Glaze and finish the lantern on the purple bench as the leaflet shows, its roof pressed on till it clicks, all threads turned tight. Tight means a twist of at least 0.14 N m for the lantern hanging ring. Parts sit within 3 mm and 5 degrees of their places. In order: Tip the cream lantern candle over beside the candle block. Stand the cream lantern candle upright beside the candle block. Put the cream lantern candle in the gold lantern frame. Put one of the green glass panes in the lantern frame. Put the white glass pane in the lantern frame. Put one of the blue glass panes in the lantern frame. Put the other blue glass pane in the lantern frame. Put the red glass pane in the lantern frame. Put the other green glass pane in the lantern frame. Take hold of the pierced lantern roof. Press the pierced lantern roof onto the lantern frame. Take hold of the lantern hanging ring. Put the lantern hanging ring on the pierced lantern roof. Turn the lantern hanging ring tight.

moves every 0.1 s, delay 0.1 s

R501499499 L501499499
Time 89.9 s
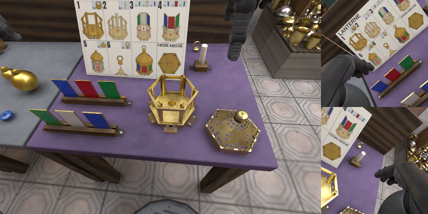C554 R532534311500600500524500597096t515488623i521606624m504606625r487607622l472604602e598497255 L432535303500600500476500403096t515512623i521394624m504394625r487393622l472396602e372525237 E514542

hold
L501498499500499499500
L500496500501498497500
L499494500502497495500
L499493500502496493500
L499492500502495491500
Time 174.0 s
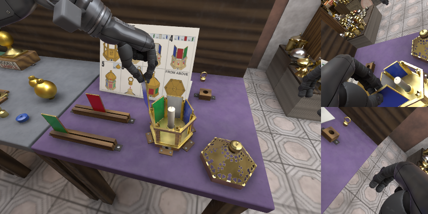C545 R593563317500600500510500600048t515515625i523578626m506579626r490540566l479539560e637536232 L494554330508600502405508469000t515460624i524448625m506448625r490457556l478458551e401523286 E506532

L504505497
hold
hold
hold
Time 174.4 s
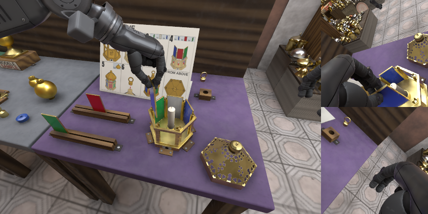C545 R593564317500600500510500600048t515515625i523578626m506579626r490540566l479539560e637536232 L498557329508600502404509472000t515460624i524448625m506448625r490457556l478458551e402524287 E506532

hold
L498499499
L497499499
hold
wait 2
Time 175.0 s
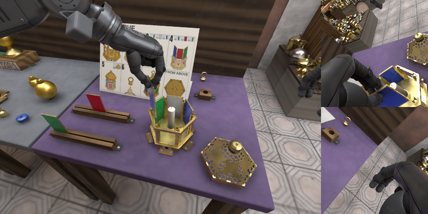C545 R593564317500600500510500600048t515515625i523578626m506579626r490540566l479539560e637536232 L497557329508600502404509472000t515460624i524448625m506448625r490457556l478458551e402524287 E506532

L500505499500502501500
L500511498500503502500
L500515498
L499513498
L499512499
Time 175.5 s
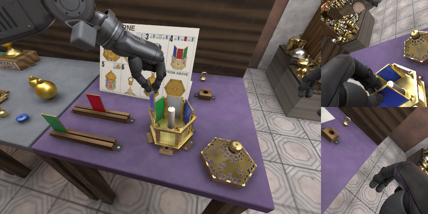C545 R593564317500600500510500600048t515515625i523578626m506579626r490540566l479539560e637536232 L497561329507600502404507474000t515460624i524448625m506448625r490457556l478458551e402526288 E506532

L499510499
L499506499
hold
L499499499
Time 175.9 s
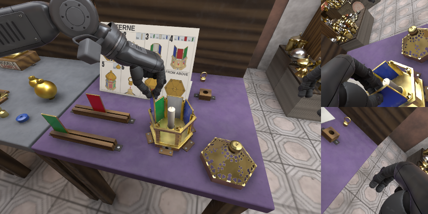C545 R593564317500600500510500600048t515515625i523578626m506579626r490540566l479539560e637536232 L497565328507600502404507474000t515460624i524448625m506448625r490457556l478458551e401528289 E506532

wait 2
L499507499
L499517499
L499528499e499507502
L499533499
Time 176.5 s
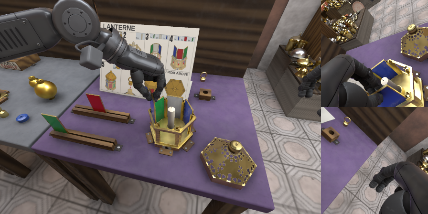C545 R593564317500600500510500600048t515515625i523578626m506579626r490540566l479539560e637536232 L497568328507600502404507474000t515460624i524448625m506448625r490457556l478458551e401529289 E506532

L499532499
L499526499
L499518499
L499512499t505470484i496516492m498517490
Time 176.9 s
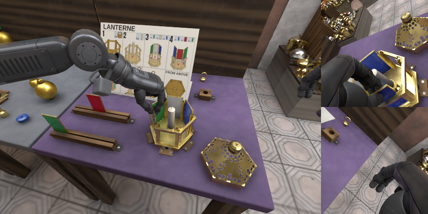C545 R593564317500600500510500600048t515515625i523578626m506579626r490540566l479539560e637536232 L497581329507600502404507474000t515460624i524448625m506448625r490457556l478458551e400533290 E506532

L499506499t501489496i499506498m499506497
Lt500501500i501500500m500499500
L499500499t500501500i501499500m500499500
Lt500501500i500498500m500498500
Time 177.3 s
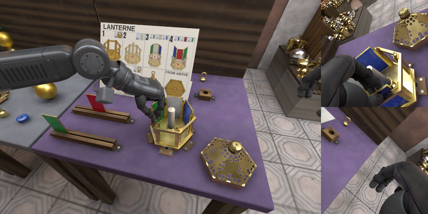C545 R593564317500600500510500600048t515515625i523578626m506579626r490540566l479539560e637536232 L497585329507600502404507474000t515462624i524447626m506447626r490457556l478458551e400535290 E506532

Lt500501500i499498500m500498500
Lt500505500i500494500m500493500r500501501l500501501
Lt500510500i500491499m500490499r500503503
Lt500507500m500492499r500502506l501502505
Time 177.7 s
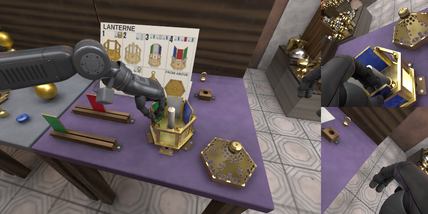C545 R593564317500600500510500599048t515515625i523578626m506579626r490540566l479539560e637536232 L497585329507600502404507474006t515464624i524443626m506443626r490458556l478458551e400535290 E506532

Lt500503500i500496500m500496500r500501504l501501504
Lr500500503l501501506
Lr500500502l500501504
Lr500500502l500501504
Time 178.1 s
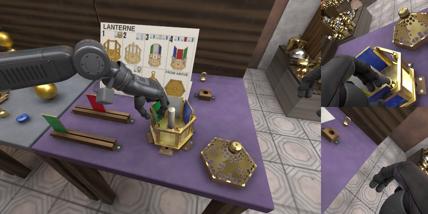C545 R593564317500600500510500600048t515515625i523578626m506579626r490540566l479539560e637536232 L497585329507600502404507474020t515470624i524436625m506436625r490460562l479460557e400535290 E506532

Lr500500502l500500502
Lr500500502
Lr500500502
L499493499r500500502
L499482499
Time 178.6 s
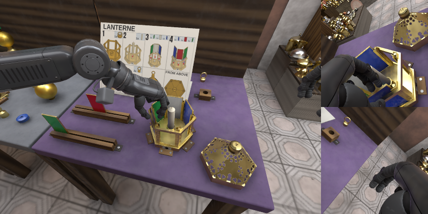C545 R593564317500600500510500600048t515515625i523578626m506579626r490540566l479539560e637536232 L497585329507600502404507474019t515470624i524436625m506436625r490460565l478461560e400535290 E506532

L494474502500497500500
L485475506499492501500e494486490
L475481511499486501500
L467490514499482501500
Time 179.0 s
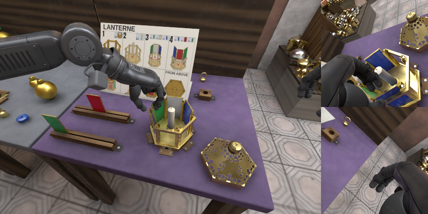C545 R593564317500600500510500600048t515515625i523578626m506579626r490540566l479539560e637536232 L493576330506600502406506468019t515470624i524436625m506436625r490460566l478461560e399532288 E506532

L465498515499481501500
L464500516500481501500
L465500516500481501500
L464500515499480501500e488497485
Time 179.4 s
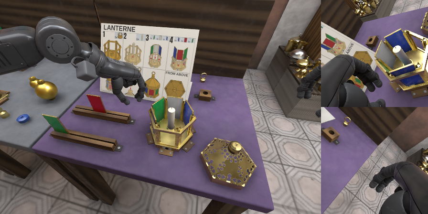C545 R593564318500600500510500599048t515515625i523578626m506579626r490540566l479539560e637536232 L480575337504600502417505444019t515470624i524436625m506436625r490460566l478461560e392531282 E506532

L464500515499480501500
L465499516500481501500
L465499516500481501500
L464500516499480502500
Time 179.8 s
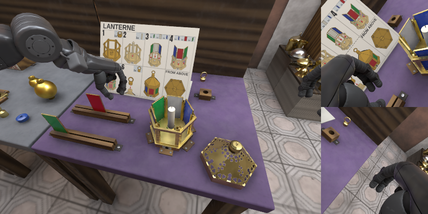C545 R593563317500600500510500600048t515515625i523578626m506579626r490540566l479539560e637536232 L466575343503600502435503424019t515470624i524436625m506436625r490460566l478461560e387530276 E506532

L464500515499480502500
L465500515499481501500
L466500516500481501500e496499494
L466503516500481501500e498498496
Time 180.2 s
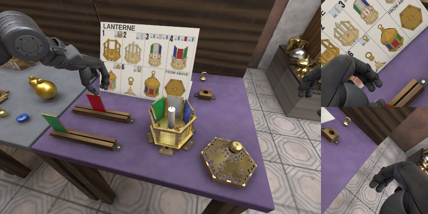C545 R593563317500600500510500600048t515515625i523578626m506579626r490540566l479539560e638536232 L451576350501600501458501409019t515470624i524436625m506436625r490460566l478461560e384532272 E506532

L473506512500485501500
L483512506499490501500
L492511502
L497506500
